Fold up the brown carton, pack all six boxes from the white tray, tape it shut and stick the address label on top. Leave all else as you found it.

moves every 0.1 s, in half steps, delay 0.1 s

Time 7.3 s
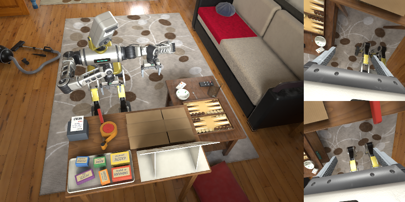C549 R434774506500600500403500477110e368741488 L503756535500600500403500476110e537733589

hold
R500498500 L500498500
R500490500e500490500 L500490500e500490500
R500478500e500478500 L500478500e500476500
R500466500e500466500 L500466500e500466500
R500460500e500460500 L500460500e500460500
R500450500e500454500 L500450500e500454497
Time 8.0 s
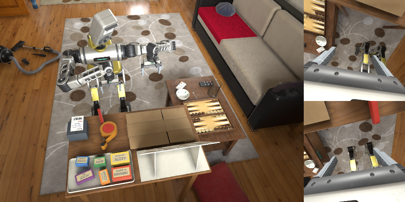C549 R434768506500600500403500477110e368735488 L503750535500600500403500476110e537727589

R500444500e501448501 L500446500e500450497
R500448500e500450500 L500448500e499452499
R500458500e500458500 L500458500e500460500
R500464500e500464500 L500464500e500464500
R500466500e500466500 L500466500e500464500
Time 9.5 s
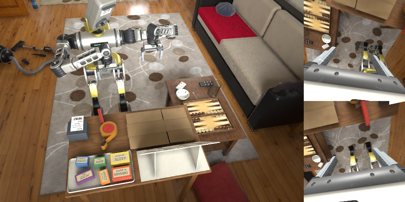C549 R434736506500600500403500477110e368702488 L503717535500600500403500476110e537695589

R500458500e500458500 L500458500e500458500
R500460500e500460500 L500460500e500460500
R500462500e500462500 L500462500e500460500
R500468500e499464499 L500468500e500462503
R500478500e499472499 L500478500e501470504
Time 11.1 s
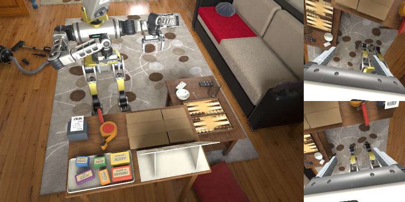C549 R438723507500600500404500472110e373690486 L505704539500600500404500472110e536682595

B500500541
R501500502 B500500548
L501500502 B500500554
B500500560
B500500566
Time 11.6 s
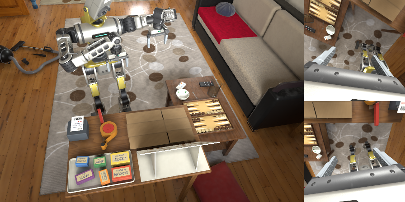C549 R452723514500600500411500455110e392690482 L512704558500600500411500455110e533682619

B500500571
B500500574
B500500577
B500500580
B500500582
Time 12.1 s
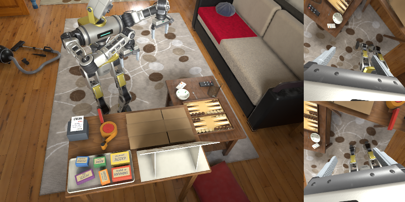C549 R471723530500600500427500432110e422690482 L516704589500600500427500431110e518682654

R502500501 L499500502 B500500583
B500500583
B500500582
B500500580
B500500578
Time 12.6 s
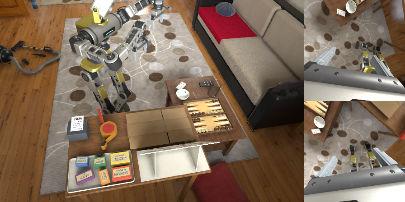C549 R485723553500600500452500413110e453690492 L509704623500600500452500412110e492682685

B500500574
B500500570
B500500565
R498500498 L500498498 B500500560
B500500554
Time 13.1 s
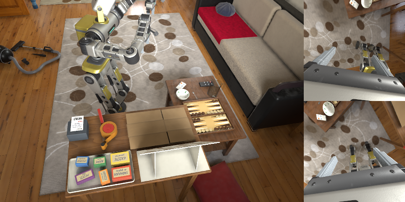C549 R491723574500600500476500403110e476690507 L496704648500600500476500403110e464682703

B500500547
B500500539
B500500532
L503500499 B500500524
B500500516
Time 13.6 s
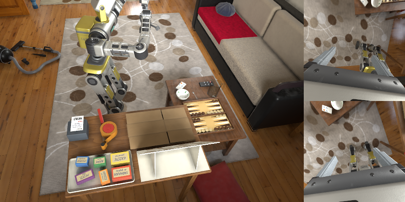C549 R492723586500600500489500401110e486690517 L487704660500600500490500401110e447682710

R501500498 B500500508
L501500498 B504500502
B514500500
R503500499 B527500500
B539500500
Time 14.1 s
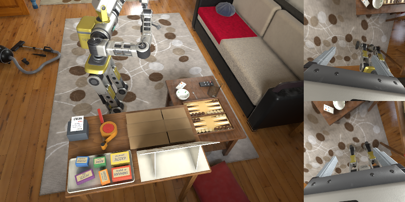C549 R499722586500600500491500400110e493690518 L494704660500600500491500400110e451682710

B548500500
B556500500
B561500500
B564500500
B564500500
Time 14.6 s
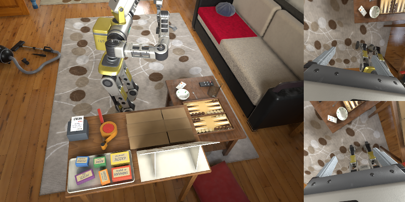C549 R528722583500600500491500400110e523690515 L522704657500600500491500400110e482682707

B562500500
B557500500
B549500500
B540500500
B529500500
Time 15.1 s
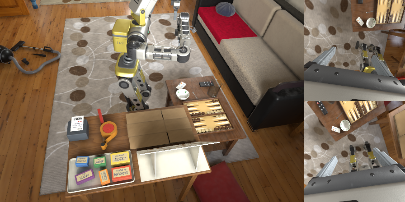C549 R557723581500600500491500400110e552690512 L552704655500600500491500400110e511682705

B516500500
B505500499
B500500493
B499500484
B500500473
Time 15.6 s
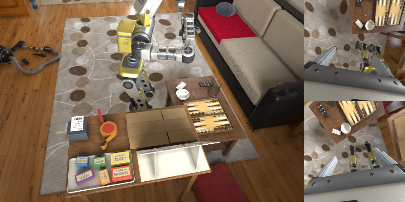C549 R560722579500600500489500401110e555690510 L557704653500600500489500401110e517682703

R501500498 B500500463
L501500498 B501500455
B501500447
R501500498 B500500440
B500500433
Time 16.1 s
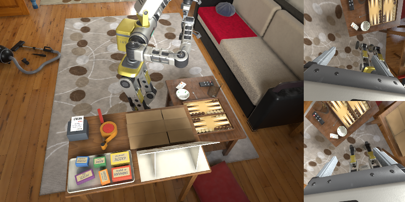C549 R559722561500600500469500405110e541690497 L570704634500600500469500405110e539682694

B500500428
L500500498 B500500424
B500500421
B500500420
B500500419
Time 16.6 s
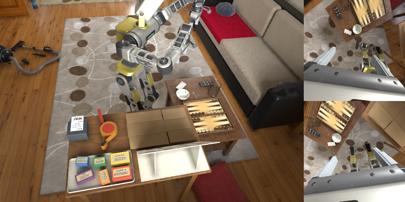C549 R551722540500600500445500417110e514690482 L581704607500600500445500416110e569681671

B500500420
B500500422
B500500426
B500500430
B500500436
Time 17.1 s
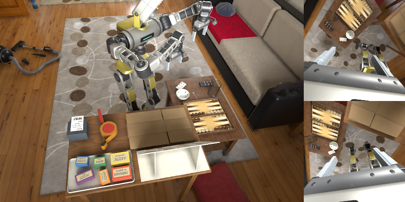C549 R536722520500600500423500436110e485690474 L585704576500600500424500436110e591681640

B500500442
B500500450
L501500502 B500500458
B500500467
B500500477
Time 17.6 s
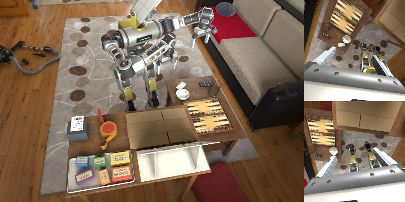C549 R524722510500600500413500451110e466690474 L582704556500600500413500451110e600682619

B500500487
R503500501 L499500503
hold
R501500502 L501500502
hold
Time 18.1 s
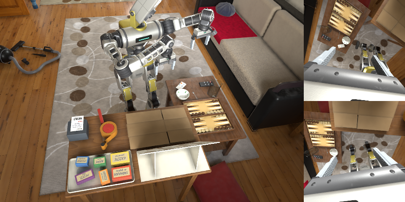C549 R523722509500600500412500452110e464690475 L582704555500600500412500452110e601682616

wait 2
E487504
E462511
E428520
E396529
E374535
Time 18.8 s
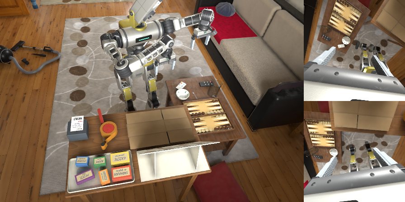C549 R523722509500600500412500452110e464690475 L582704555500600500412500452110e601682616

E364538
E369536
E388531
E419522
hold
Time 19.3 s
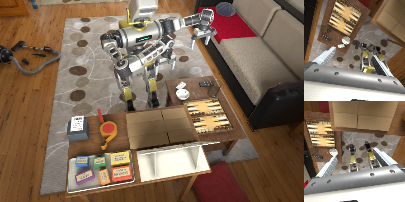C549 R523722509500600500412500452110e464690475 L582704555500600500412500452110e601682616

hold
hold
hold
hold
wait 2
R489522491518516502495e465502485
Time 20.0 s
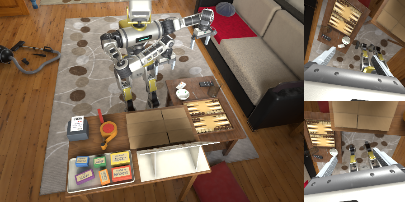C549 R523722509500600500412500452110e464690475 L582704555500600500412500452110e601682616

R478544482538530506489e434504474
R472550479544538504500e426528473
R473544485544538504495
R474538496544538504500
R476534500542540502495
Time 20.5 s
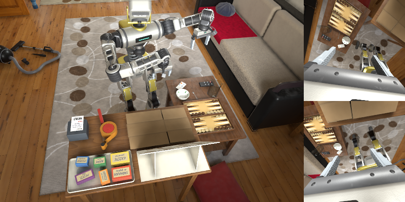C549 R517734506502593537402508485094e447699469 L582704555500600500412500452110e601682616

R476528504540540502500
R475524510540540502495
R477518512540542502500
R479514512540542502496
R479510512540542502500
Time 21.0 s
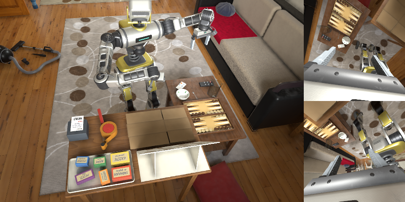C549 R510740508522573565404505527080e428712470 L582704555500600500412500452110e601682616

R481508512540542502495
R483504510540542502500
R485504511540540504495
R485502507540540504500
R487500505540542504495
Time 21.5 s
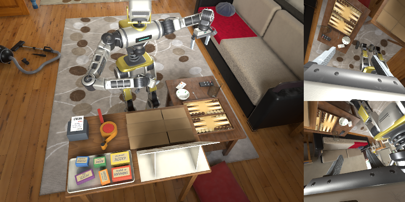C549 R506741511548548574421486560070e408720477 L582704555500600500412500452110e601682616

R490500503538542506500e435504530
R490500501540540506495e441500531
R492502497539540508500
R495502493539542508495
R495504491539542508500
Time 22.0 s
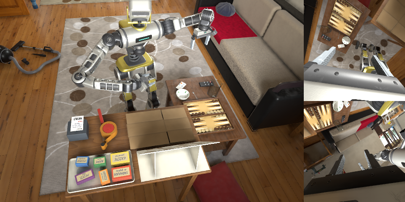C549 R504741511571528565447459574055e392721486 L582704555500600500412500452110e601682616

R495508489539540510495
R497512486539540510500
R498516484539540510495
R498520484539538512500
R498524482541538514495
